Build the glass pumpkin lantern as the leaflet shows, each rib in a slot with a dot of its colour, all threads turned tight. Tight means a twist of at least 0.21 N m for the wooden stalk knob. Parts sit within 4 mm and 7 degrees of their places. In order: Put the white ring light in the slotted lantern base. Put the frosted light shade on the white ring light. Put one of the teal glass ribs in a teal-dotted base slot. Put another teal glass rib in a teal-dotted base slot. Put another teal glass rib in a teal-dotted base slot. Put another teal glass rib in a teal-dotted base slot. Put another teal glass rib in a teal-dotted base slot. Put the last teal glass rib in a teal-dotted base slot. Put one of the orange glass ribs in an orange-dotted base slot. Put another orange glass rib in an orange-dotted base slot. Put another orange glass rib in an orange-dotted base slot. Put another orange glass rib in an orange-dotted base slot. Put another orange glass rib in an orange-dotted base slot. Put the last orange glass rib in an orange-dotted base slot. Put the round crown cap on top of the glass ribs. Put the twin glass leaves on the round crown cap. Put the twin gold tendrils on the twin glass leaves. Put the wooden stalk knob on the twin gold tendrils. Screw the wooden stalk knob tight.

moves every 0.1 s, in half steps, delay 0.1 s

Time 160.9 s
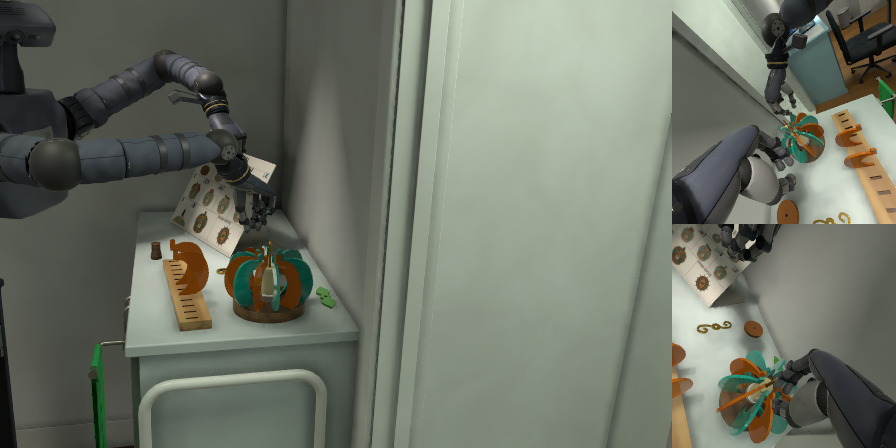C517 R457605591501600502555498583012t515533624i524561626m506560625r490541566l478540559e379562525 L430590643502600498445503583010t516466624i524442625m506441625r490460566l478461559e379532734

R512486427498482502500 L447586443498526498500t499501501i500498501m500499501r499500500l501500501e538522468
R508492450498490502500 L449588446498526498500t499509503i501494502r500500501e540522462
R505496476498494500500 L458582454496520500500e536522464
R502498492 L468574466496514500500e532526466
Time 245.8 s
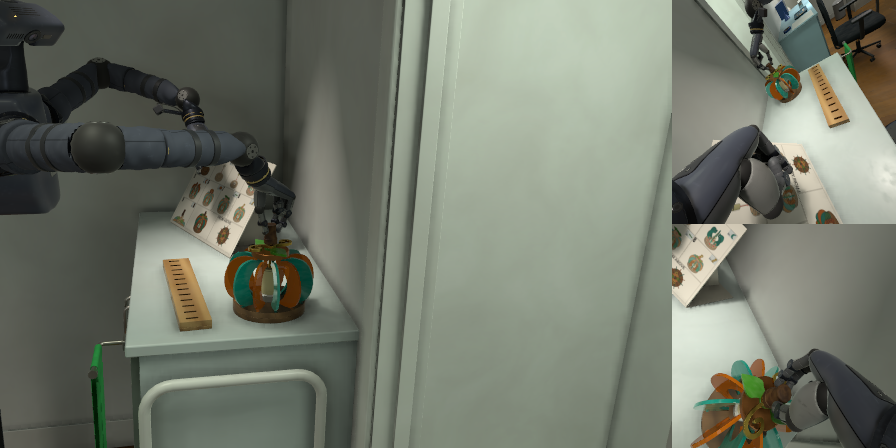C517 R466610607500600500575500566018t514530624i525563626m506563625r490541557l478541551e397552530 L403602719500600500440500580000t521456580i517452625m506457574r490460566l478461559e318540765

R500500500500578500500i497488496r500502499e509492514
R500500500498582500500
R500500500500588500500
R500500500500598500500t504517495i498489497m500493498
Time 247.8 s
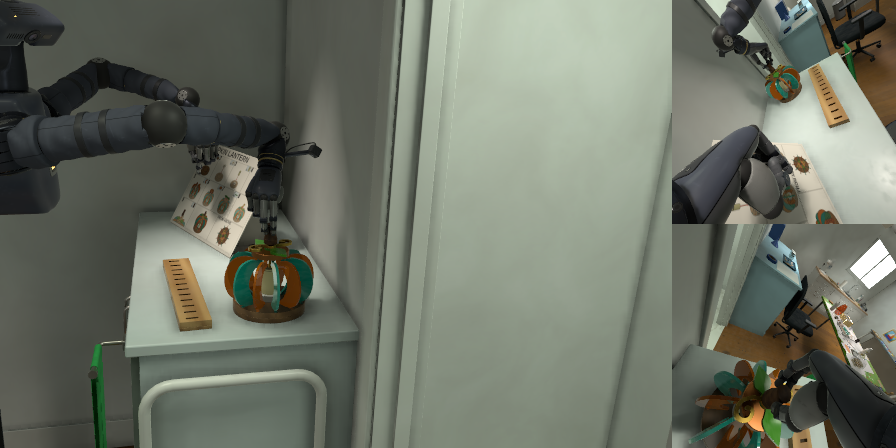C517 R466610607500600500490500400020t514528625i524563626m506563625r490543556l478541551e414549576 L403602719500600500440500580000t521456580i517452625m506457574r490460566l478461559e318540765

R500500500500458500500t500498500i500503500m500503500e493480474
R500500500500434500500t500497500i500504500m500504500
R500498500500412500500t500495500i500507500m500506500r500499502l500499501
R500498498500400500500t500497500m500504500r500496503l500498505e478478421
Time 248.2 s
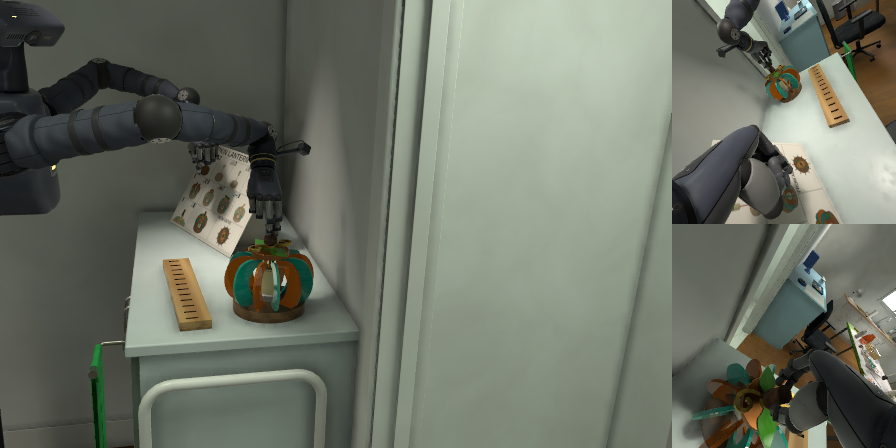C517 R467610607500600500538500407028t514524625i524567626m506567625r490543556l478541551e411544566 L403602719500600500440500580000t521456580i517452625m506457574r490460566l478461559e317540765

R498500498500398500500t501499500i499503500r500499505l500499504
R498500498500398500500t501501500r500499503
R500500500500396500500r500501505l501499504e466504412
R500500500500396500500l501499504
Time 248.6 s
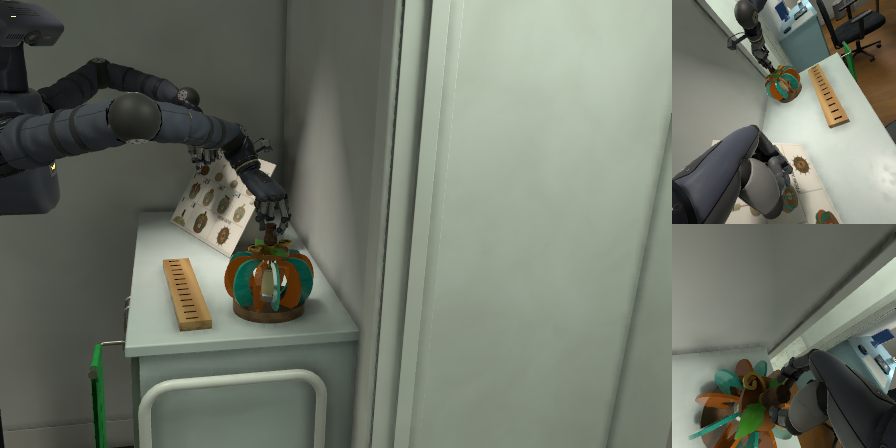C517 R466610607500600499593500462031t515523625i523570626m506570625r490541561l478540556e405543547 L403602719500600500440500580000t521456580i517452625m506457574r490460566l478461559e317540765

R500500500502396500500r500501503l501499504e460518420
R500500500502404500500r500500502
R500498498502414500500
R502500498502422500500r500499501
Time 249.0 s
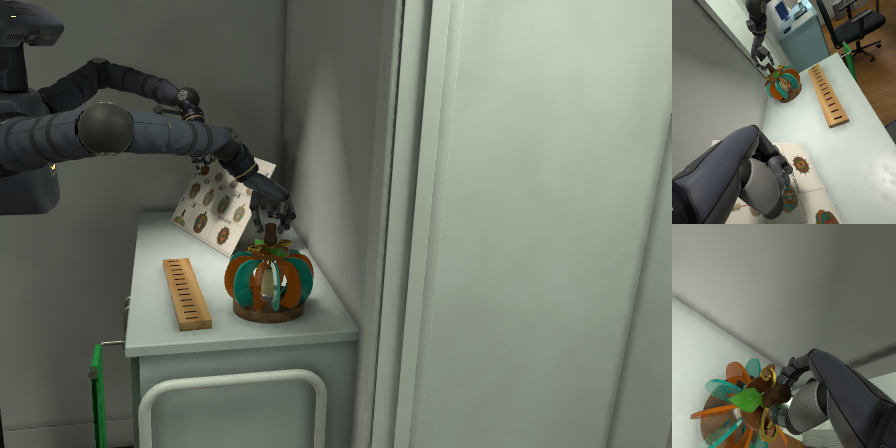C517 R466609607500600499594500535031t515524625i523570626m506570625r490541565l479539560e398547533 L403602719500600500440500580000t521456580i517452625m506457574r490460566l478461559e317540765

R502500500502426500500r500499501
R502500500502428500500
R502500500500428500500
R502500498500424502500e517546511
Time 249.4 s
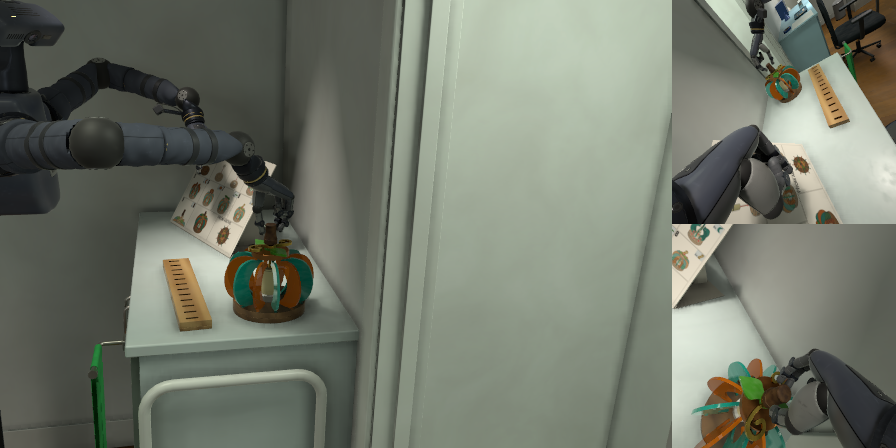C517 R466610607500600499561500579031t515524625i523570626m506570625r490540566l479539560e397553531 L403602719500600500440500580000t521456580i517452625m506457574r490460566l478461559e317540765

R502500498500420502500
R500502500500414500500
R500500502500404500500
R500500502500398500500e550514588
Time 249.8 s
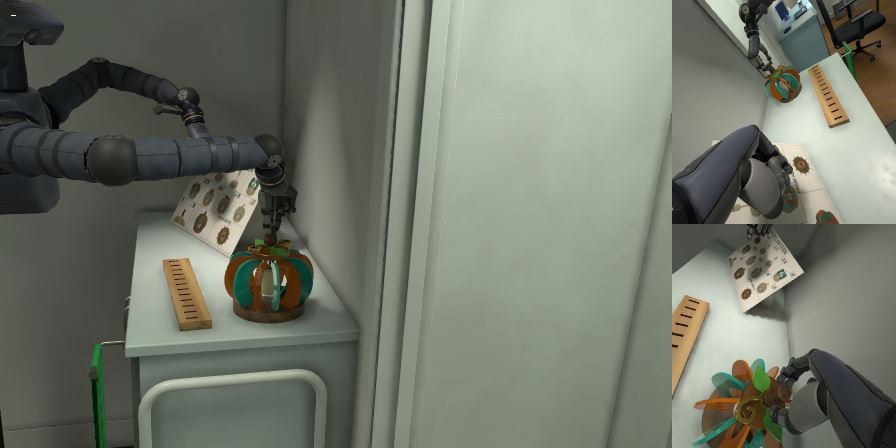C517 R466609607500600500499500600031t515524625i523570626m506570625r490540566l479539560e404561540 L403602719500600500440500580000t521456580i517452625m506457574r490460566l478461559e318539765

R500502502500396500500
R500500500500404500500
R500500500498422500500
R500498500498448500500
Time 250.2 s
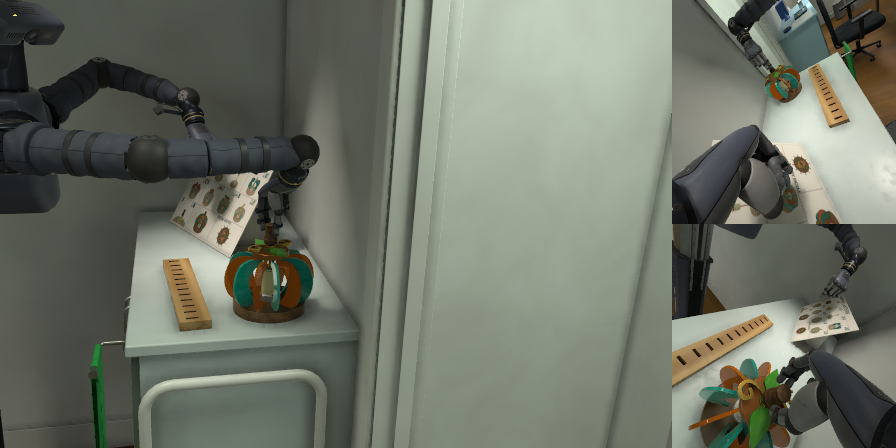C517 R466610607500600501434499575031t515524625i523570626m506570625r490540566l479539560e413563562 L403602719500600500440500580000t521456580i517452625m506457574r490460566l478461559e318539765

R498498498496476500500
hold
R500500496498500498500
hold
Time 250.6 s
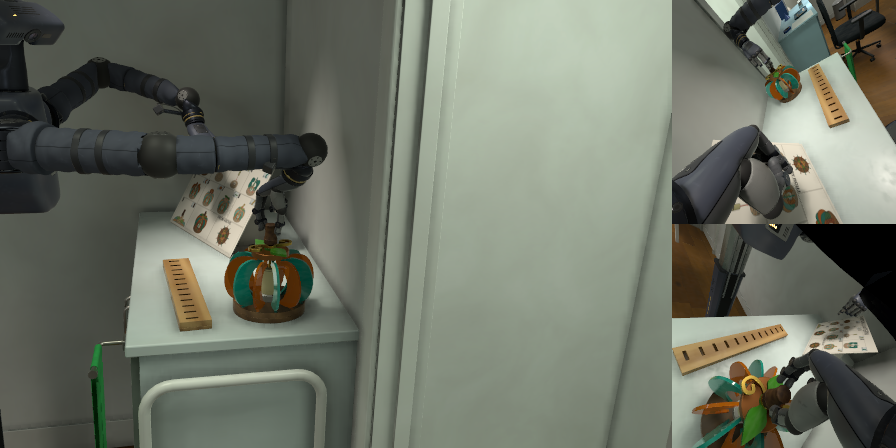C517 R466609607500600500427500568031t515524625i523570626m506570625r490540566l479539560e414563567 L403602719500600500440500580000t521456580i517452625m506457574r490460566l478461559e318539765

hold
Rt500506500i500493500m500496501
R500500502500502500500
Rt500506500i500493499m500495500
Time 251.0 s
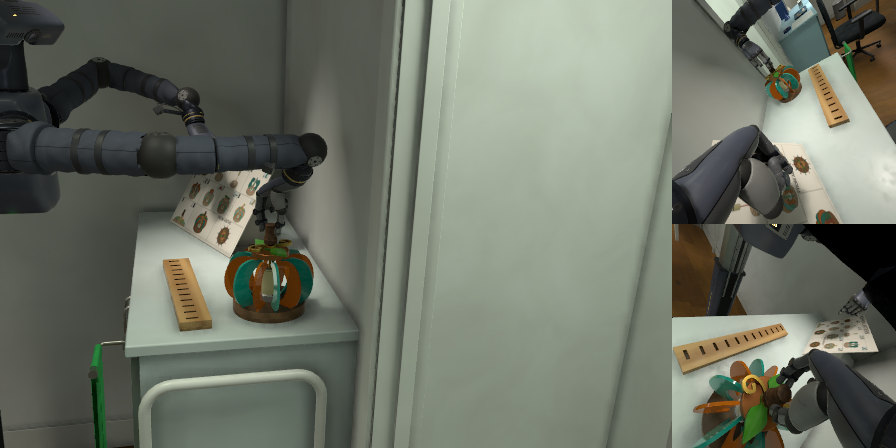C517 R466610607500600500427500569023t515528625i523565626m506567626r490540566l479539560e414563566 L403602719500600500440500580000t521456580i517452625m506457574r490460566l478461559e318539765

R500500498500502500500t500501499i500497499
R500500498500504500500t501508497i500495498m500496498r500500499l500501499
R500500500500508500500t501515495i499491497m500494497r500500497l500500497
R500500500500528500500t502520494i498489497m499491496l501500497e490492460
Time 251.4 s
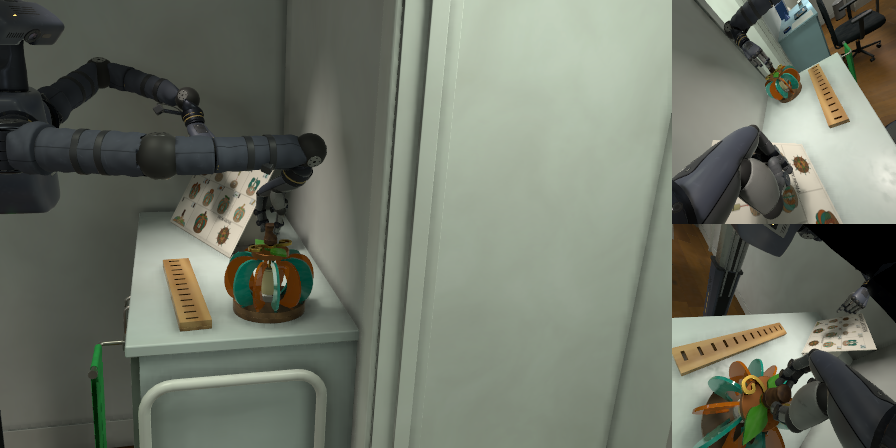C517 R466610607500600500430500571019t515529624i524563625m506564625r490540565l479539558e414563565 L403602719500600500440500580000t521456580i517452625m506457574r490460566l478461559e318539765

R500498500500554500500r500500497l501501497
R500498498500578500500r500500497l501501497
R500498498500594498500r500500497
R500498500502602498500r500500497l500500498e449484396
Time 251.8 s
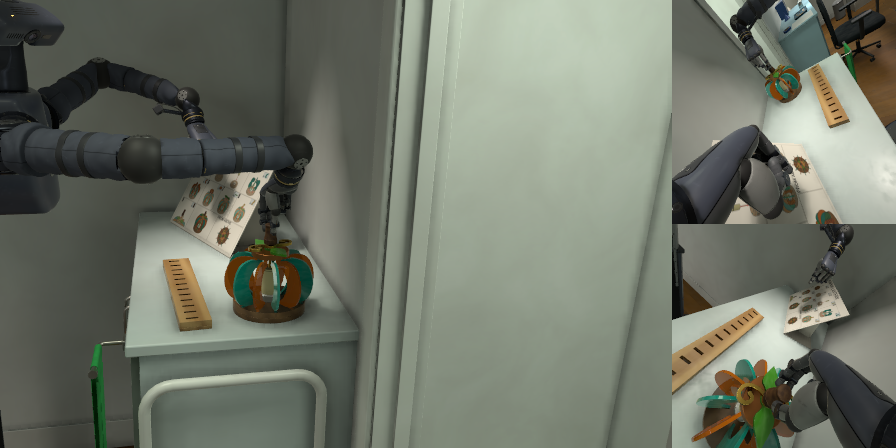C517 R466610607500600499477501597018t515530624i524563626m505564625r490540561l479540555e408562546 L403602719500600500440500580000t521456580i517452625m506457574r490460566l478461559e318540765

R502498500502602498500
R502498500502594498500r500501497l500500498e459472440
R502498500502582498500
R502498500502576500500
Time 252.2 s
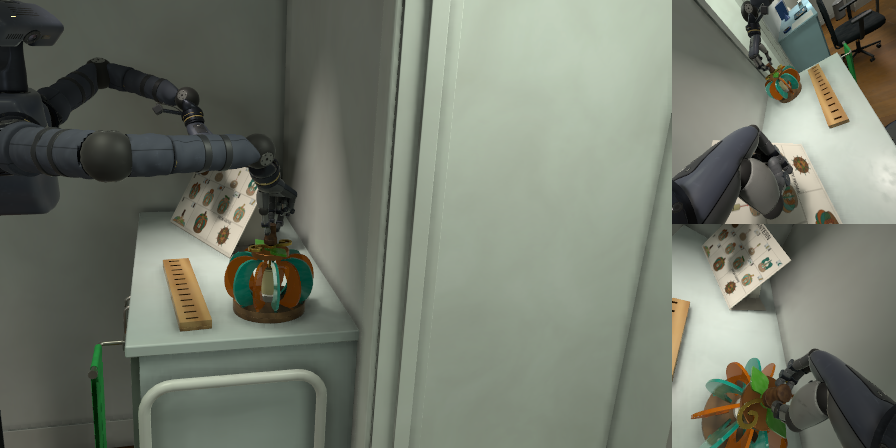C517 R466610607500600499546501589018t515530624i524563626m505564625r490541558l479540552e399556532 L403602719500600500440500580000t521456580i517452625m506457574r490460566l478461559e317540765

R502498500502574500500r499501499l500501499e485466489
R502498500500574500500
R502500500500574500500e502482508
R502500500500578500500m501493497r500501499l500501499
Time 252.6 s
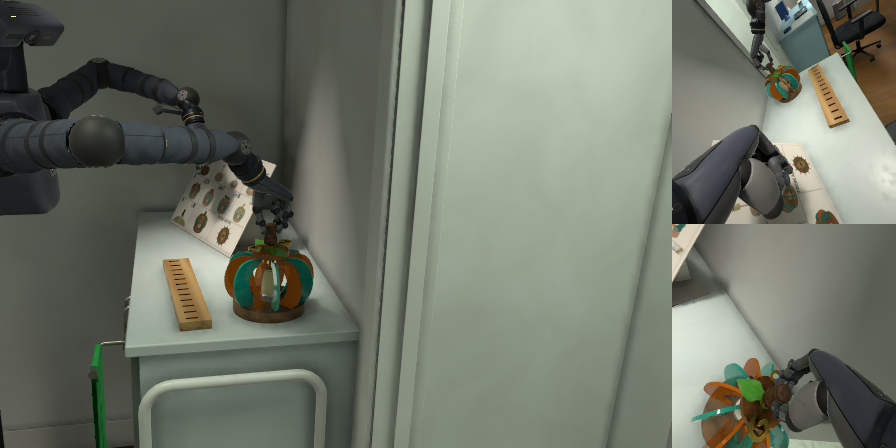C517 R466610607500600500586500550018t515530624i524563626m505564625r490542557l478541552e397550531 L403602719500600500440500580000t521456580i517452625m506457574r490460566l478461559e317540765

R502500498500584500500
R502500498500592500500
R502500500500600500500
R502500500500604500500
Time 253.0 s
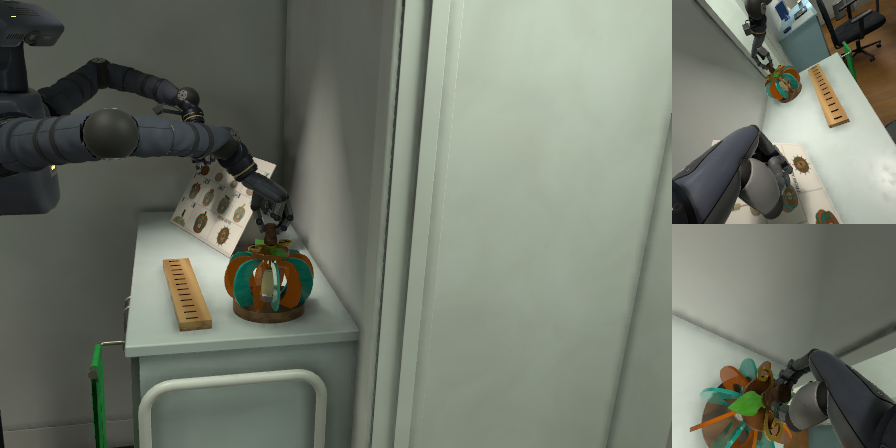C517 R466610607500600500599500483018t515530624i524563626m507564625r490542556l478542551e403548540 L403602719500600500440500580000t521456580i517452625m506457574r490460566l478461559e317540765

R502500498500604500500
R502500498498604500500e537492592
R502500498498604502500
R502500498500606502500
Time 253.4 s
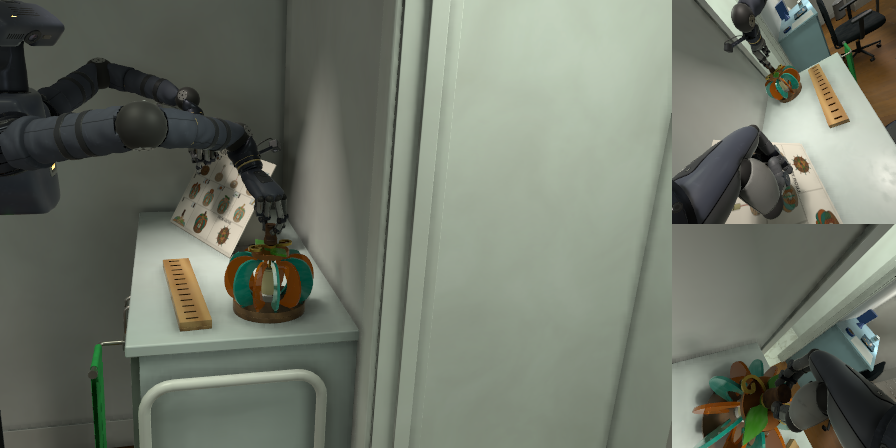C517 R466610607500600500557500418018t514530624i524563625m507564625r490542556l478542551e411547559 L403602719500600500440500580000t521456580i517452625m506457574r490460566l478461559e318540765

R500500498500604502500e518502589
R500500496500586500500e510490576
R500500498500566500500t505519494m499493498r500501500
R500498498500538502500
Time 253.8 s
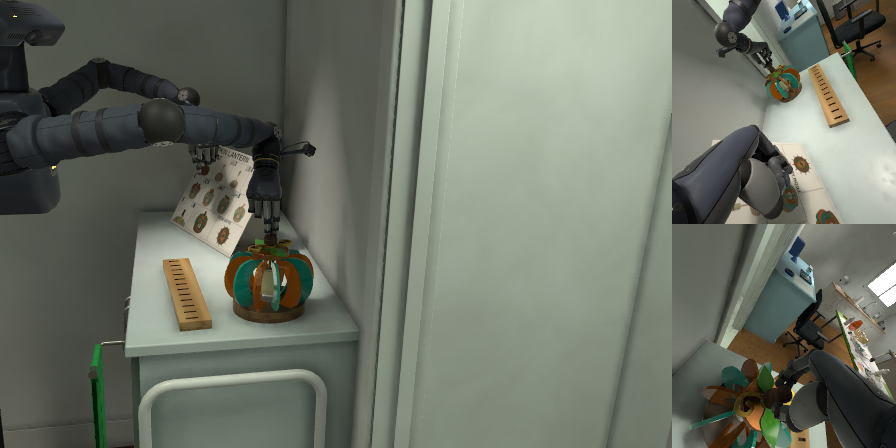C517 R467610607501600499495499400018t514530624i524563625m507564625r490543556l478542551e414548575 L403603720500600500440500580000t521456580i517452625m506457574r490460566l478461559e318540765

hold
hold
hold
Rt503516495i499492497m500495498
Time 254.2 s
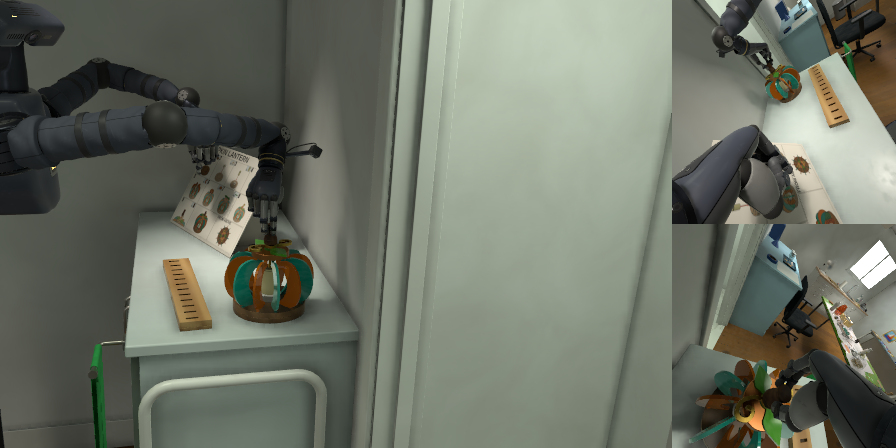C517 R466610607500600499490499400018t515530624i523563626m506563625r490543556l478542551e414549577 L403602719500600500440500580000t521456580i517452625m506457574r490460566l478461559e317540765

R500500498502492500500t501506499i500497499m500498499
R500500498502470500500t500499500i500501500m500501500
R500500498500446500500t500498500i500502500m500502500e492478464
R500500498500422500500t500497500i499503500m500503500
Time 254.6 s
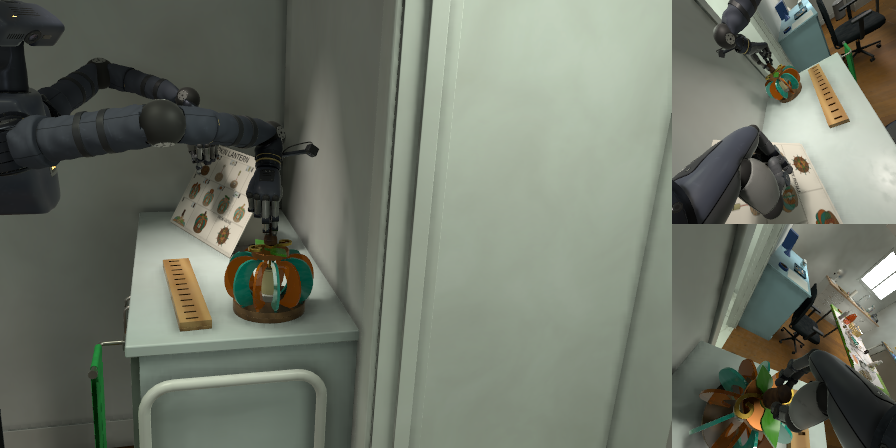C517 R467610607500600500512500401022t515527624i524564626m506565625r490543556l478542551e413546572 L403602719500600500440500580000t521456580i517452625m506457574r490460566l478461559e318540765

R500500498500406500500t499497500i500504500m500504500
R498500498500398500500t500496500i500505500m500504500r500500503l500499501e476482417
R498500498500396500500r500500504l501498505
R498500500502396500500t500499500r500499504l500499504e466498410
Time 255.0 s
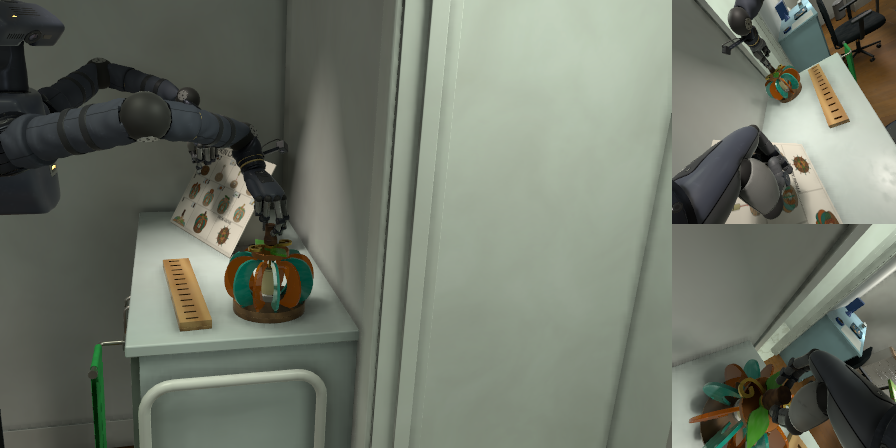C517 R467610607500600499577499437031t515523624i524569625m506569625r490543559l478540553e408543554 L403602719500600500440500580000t521456580i517452625m506457574r490460566l478461559e318540765

R500498500502398500500r500496505l500499503
R500500500500398500500t500501500r500497504l501498503
R500500500500398500500r500498503e462520428
R500500500502408500500r500500502l501499502
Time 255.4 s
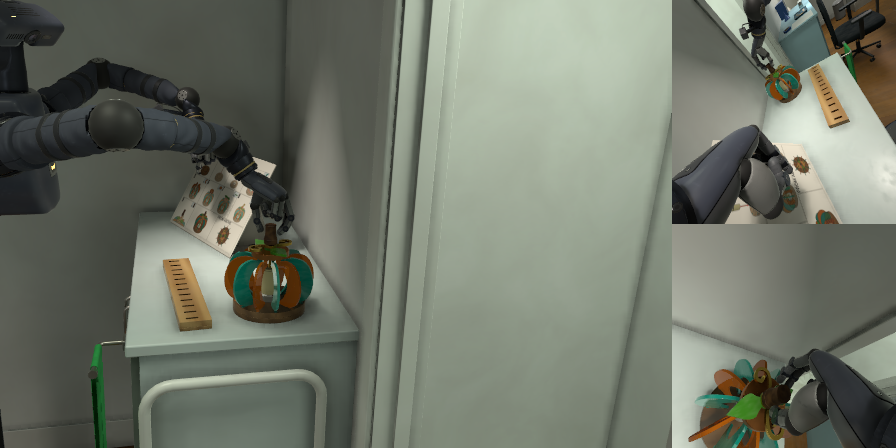C517 R466610607500600499599500511031t515524624i524570625m506570625r490540564l479538557e400546537 L403602719500600500440500580000t521456580i517452625m506457574r490460566l478461559e317540765

R500498500502418500500l500500501
R502500498502424502500r500501501
R502500500502428502500r500501501l500501501
R502500500502430500500
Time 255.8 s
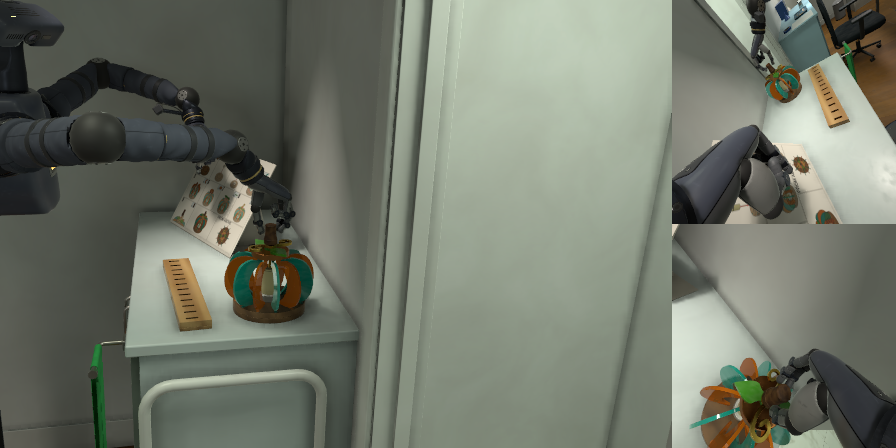C517 R466610607500600499576501565031t515524624i524570625m506570625r490540565l479538558e397551531 L403602719500600500440500580000t521456580i517452625m506457574r490460566l478461559e317540765

R502500500502426500500l500501501e510540504
R502500498500422500500
R500502500500416500500l500500501
R500500500500408500500
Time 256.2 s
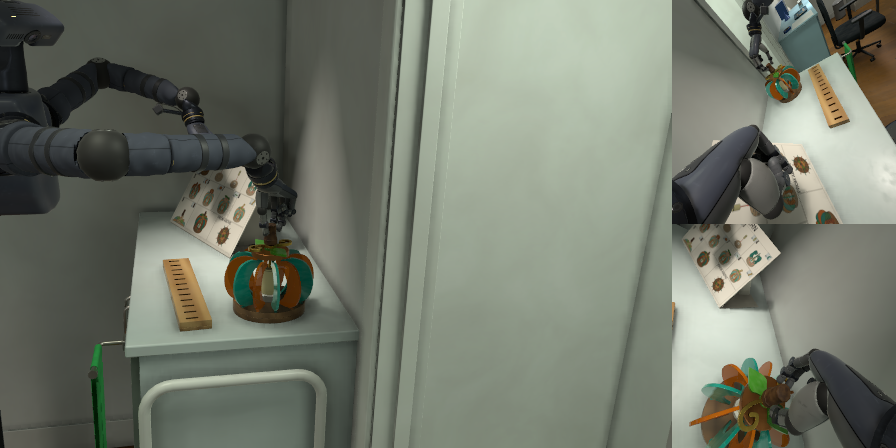C517 R466610607500600500526500596031t515524624i524570625m506570625r490540566l479539559e401559534 L403602719500600500440500580000t521456580i517452625m506457574r490460566l478461559e317540765

R500500502500400500500
R500500502500396500500
R500502502498398500500
R500500502498414500500e537496610
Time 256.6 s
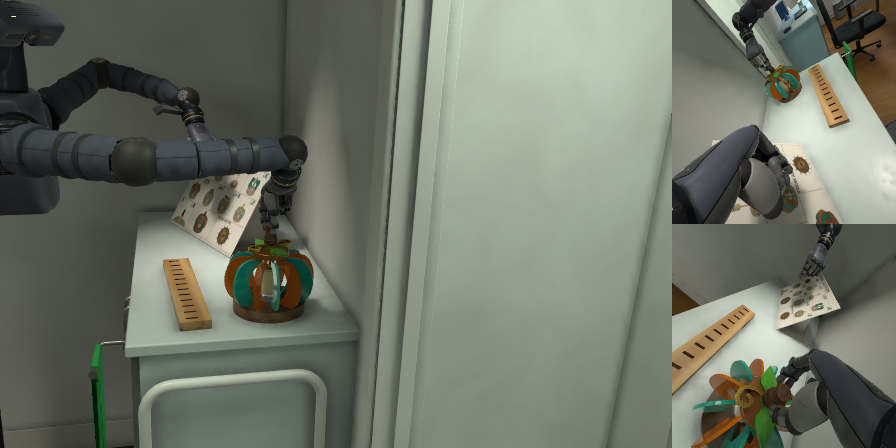C517 R467610607501600501452500588031t515524624i524570625m506570625r490540566l479539560e411563554 L403602719500600500440500580000t521456580i517452625m506457574r490460566l478461559e317540765

R498500500498434500500
R498498498498462500500
hold
hold
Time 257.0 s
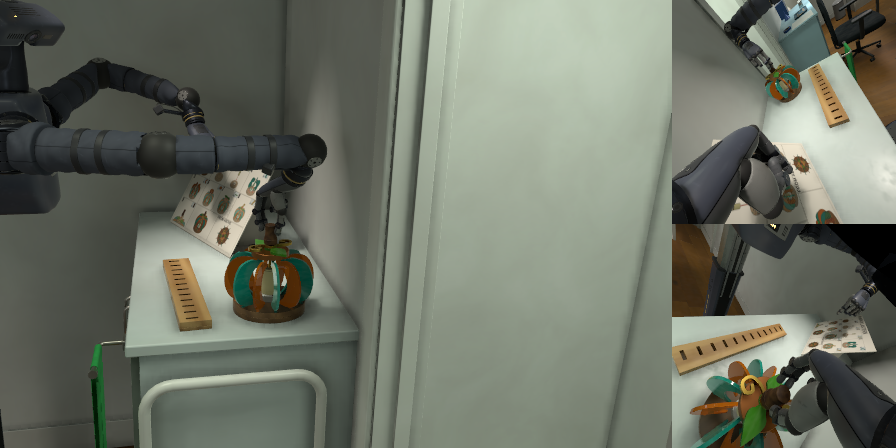C517 R466610607500600501427499568031t515524624i524570625m506570625r490540566l479539560e414562566 L403602719500600500440500580000t521456580i517452625m506457574r490460566l478461559e318540765

hold
Rt500503500i500496500m500497500
Rt500505500i500495500m500496500
R500500502498502500500t500505500i500495500m500496500
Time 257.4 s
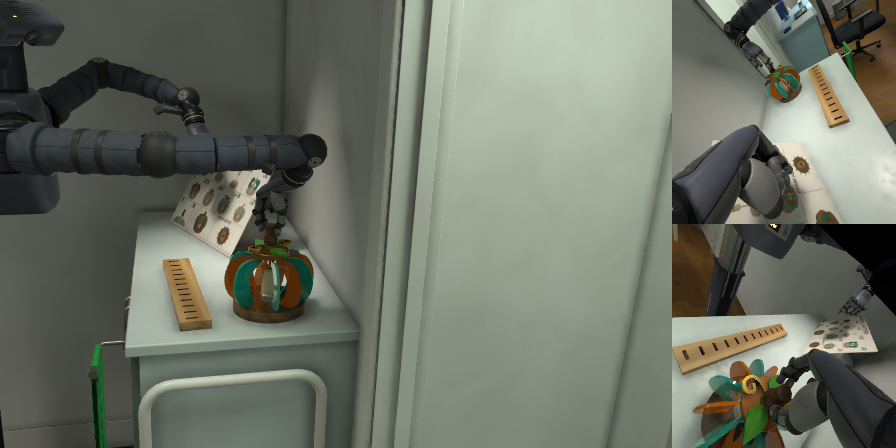C517 R466610607500600500427500568026t515526624i524567626m506567625r490540566l479539560e414562567 L403602719500600500440500580000t521456580i517452625m506457574r490460566l478461559e318540765

Rt500505500i500495500m500496500
R500498498500504500500t500499500i500495500m500496500
R500498498500508500500t500501500i500499500m501500500
R500500500500528498500t501509497i499496498m500498498r500500499l500500499
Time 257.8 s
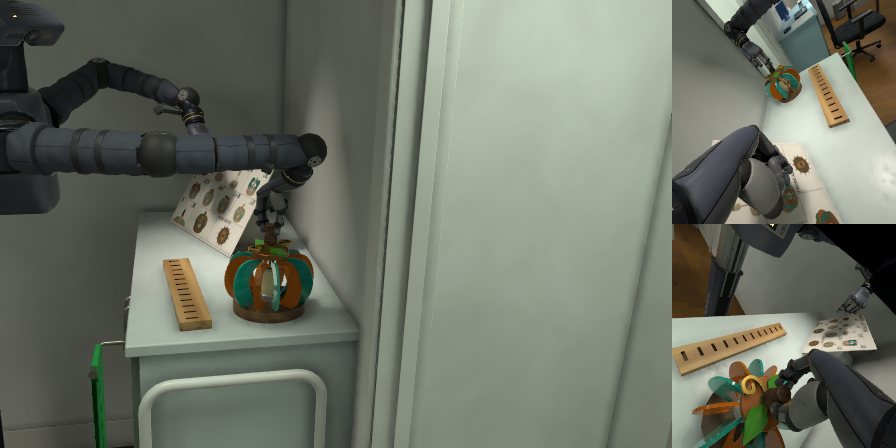C517 R466610607500600500430500571022t515527625i524564626m506564626r490540566l479539560e414562566 L403602719500600500440500580000t521456580i517452625m506457574r490460566l478461559e318540765

R500500498500554498500t502517495i499493497m500494497r500500497l501500497
R500500496500578500500t502521494i498490497m499492497e465496400
R500500498502596500500t503519494r500500497l501501497
R500498498502602500500i498489497r500500497l501500497
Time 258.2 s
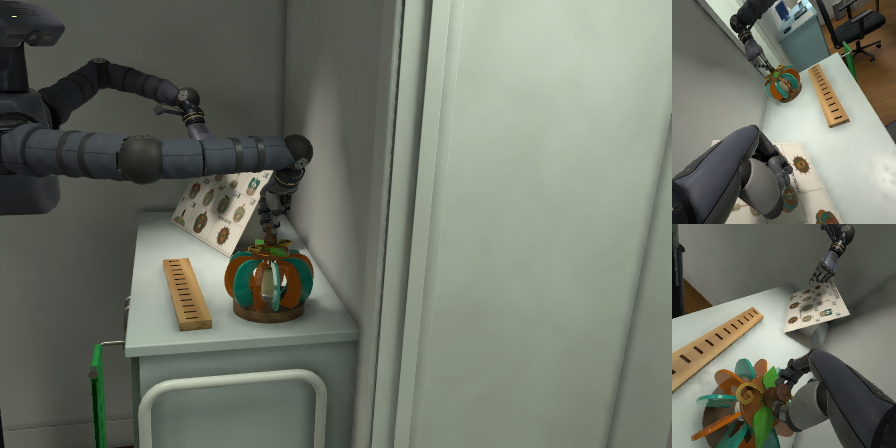C517 R466610607500600499478501598018t514531624i524564626m506564624r490540563l479539557e408562546 L403602719500600500440500580000t521456580i517452625m506457574r490460566l478461559e317540765

R500500500502602498500m500492497l500500498e450480414
R500500500502592498500r500500497l500500498e457462438
R500498500502582498500
R500498500500578500500t503516495i498490497m500493498r500501497l500501498
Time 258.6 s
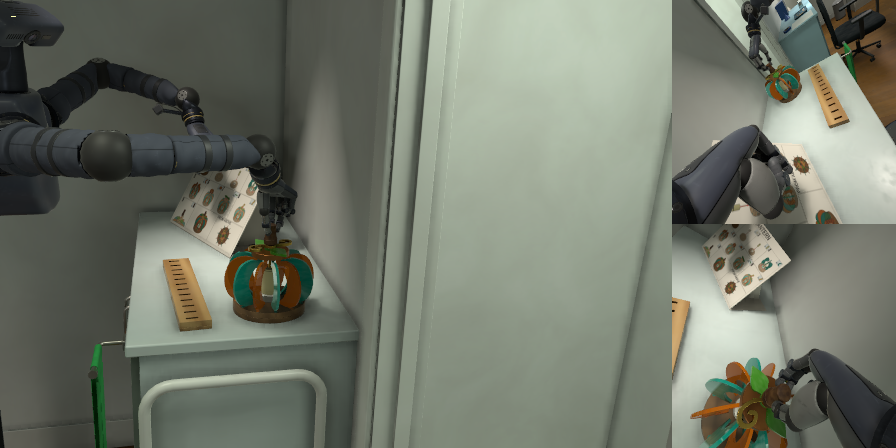C517 R466610607500600499546500589018t514530624i524564626m506563624r490540559l479540554e399556532 L403602719500600500440500580000t521456580i517452625m506457574r490460566l478461559e317540765

R500500500502574500500t503517495l500501498
R500500500502572500500t503518494i498489496m500493497
R500500500500574500500r499501498l500501499e504486508
R500500500500580500500l500501499
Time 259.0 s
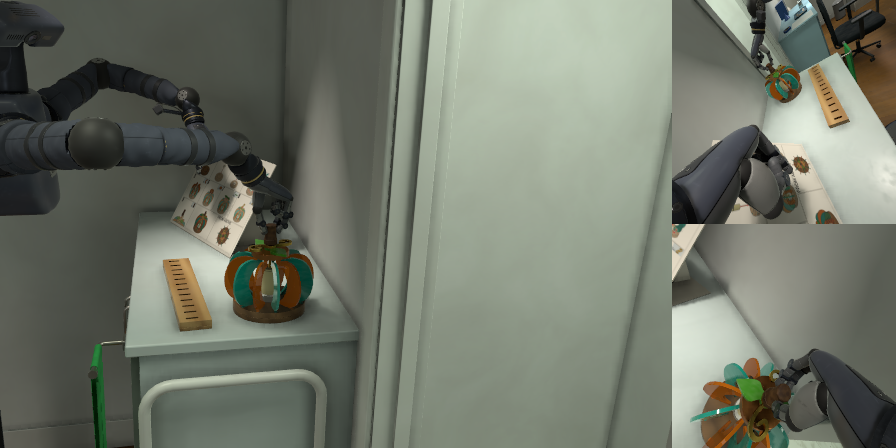C517 R466610607500600500587500550018t514530624i524564625m506563625r490541557l479541552e397551531 L403602719500600500440500580000t521456580i517452625m506457574r490460566l478461559e318540765

R500500500500588500500
R502500500500596500500
R502500500500602500500
R502500500500604500500e540482580
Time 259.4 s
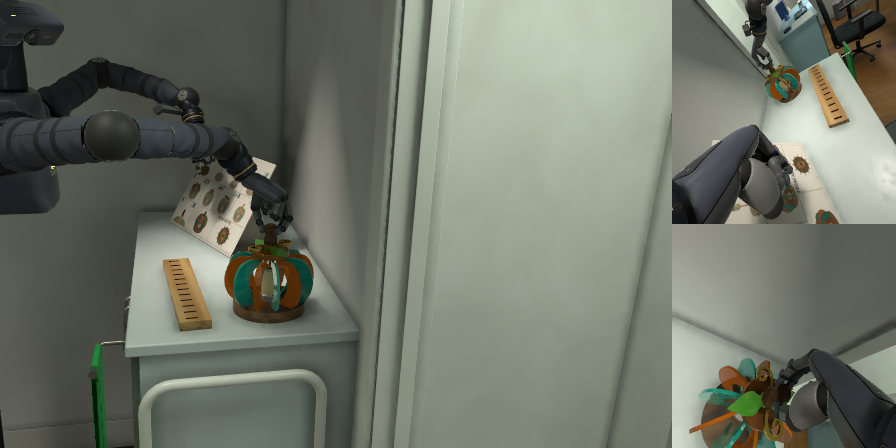C517 R466610607500600500598500481018t514530624i524564625m506563624r490542556l478541551e403549540 L403602719500600500440500580000t521456580i517452625m506457574r490460566l478461559e318539765

R502500500500604500500
R502500500498604500500
R502500498498604502500e530502591
R502500498500604502500
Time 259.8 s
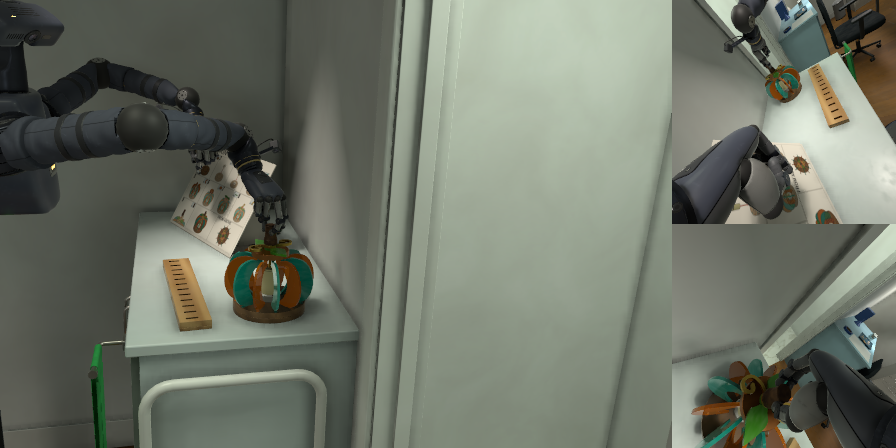C517 R466610607500600500556500417018t514530624i524563625m506563624r490542556l478541551e411548560 L403602719500600500440500580000t521456580i517452625m506457574r490460566l478461559e318540765

R502500498500602500500t505519494i498490497r500501500e518500589
R500500498500586500500e510492576
R500498498500564500500e505494556
R502498498500536502500
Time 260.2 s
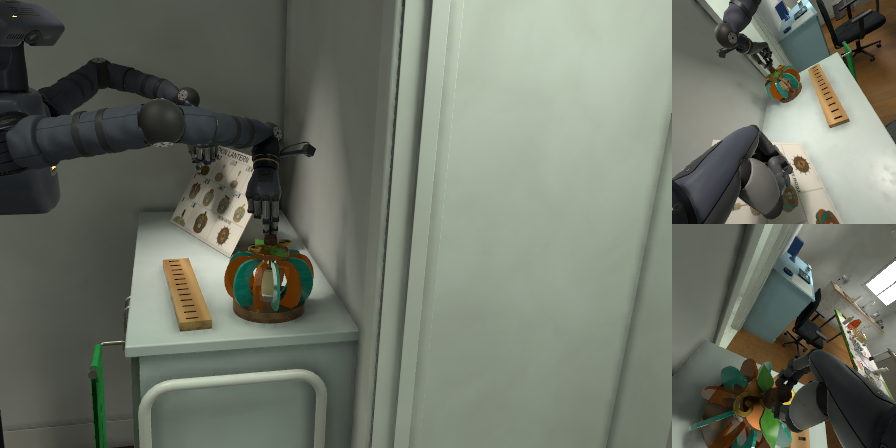C517 R466610607501600499495499400018t514530624i524563625m506563624r490543556l478541551e414547575 L403602719500600500440500580000t521456580i517452625m506457574r490460566l478461559e318540765

hold
hold
R500500496502498500500t504514496i499492498m500495498
R502500496502492500500t501505499i500497499m500498499
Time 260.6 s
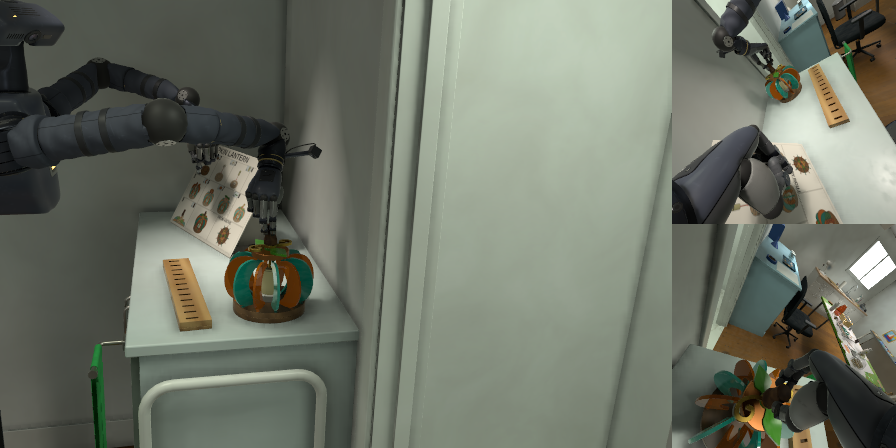C517 R466610607500600499491499400018t514529624i524563625m506563624r490543556l478541551e414548577 L403602719500600500440500580000t521456580i517452625m506457574r490460566l478461559e318540765

R502498496502472500500t500499500i500501500m500501500
R502500498502446502500t500498500i500502500m500502500
R502500498500422502500t500498500i500504500m500504500e485472445
R500500498500404500500t499497500i500504500m500504500
